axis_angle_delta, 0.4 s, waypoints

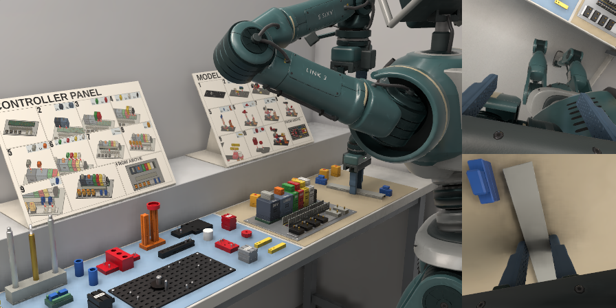R 331 -398 815, 0 1 -100, 6 100 1, 30. L 165 154 1195, 0 0 -100, 0 -100 0, 110. Base. Camera -240 1248 1416, 52 -81 -28, -84 -54 0

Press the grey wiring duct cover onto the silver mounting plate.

right position: 0.0 0.1 0.4; rotation: -0.37 0.31 0.88 0.1; gripper: 0.0
left position: 0.0 0.0 0.0
